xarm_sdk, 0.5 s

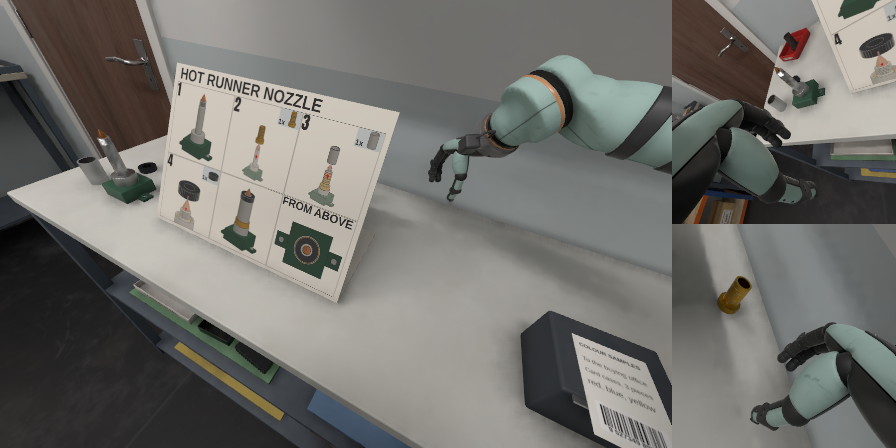R 593 -336 124, -2 0 -100, 100 -6 -2, 51, tips 13 7 105, 18 71 105, 3 71 105. L 562 339 203, 0 0 -100, -100 0 0, 51, tips 13 -7 105, 18 -71 106, 3 -71 105. Base. Head -14 24. Camera 246 -23 373, 72 -22 -66, -23 -97 8
right.set_servo_cartesian([592.6, -335.9, 123.9, -179.0, -0.1, 86.5])
right.set_gripper_position(540)
right.move_thumb(12.6, 7.4, 104.8)
right.move_index(17.7, 71.2, 105.5)
right.move_middle(3.4, 71.2, 105.3)
left.set_servo_cartesian([562.4, 339.1, 202.8, -179.8, 0.2, -90.1])
left.set_gripper_position(539)
left.move_thumb(12.7, -7.1, 104.6)
left.move_index(17.7, -70.9, 105.7)
left.move_middle(3.2, -70.7, 105.3)
base.move(0.0, 0.0, 0.0)
head.move(-14.2, 24.1)

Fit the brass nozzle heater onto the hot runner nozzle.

right.set_servo_cartesian([680.1, -319.6, 92.5, -180.2, -0.2, 89.9])
right.set_gripper_position(544)
right.move_thumb(12.7, 7.1, 104.8)
right.move_index(17.7, 71.7, 105.7)
right.move_middle(3.5, 71.3, 105.4)
left.set_servo_cartesian([562.6, 339.3, 202.6, -179.8, 0.1, -90.1])
left.set_gripper_position(536)
left.move_thumb(12.8, -6.8, 104.6)
left.move_index(18.1, -71.0, 105.7)
left.move_middle(3.2, -70.8, 105.3)
base.move(-0.1, -0.2, 0.0)
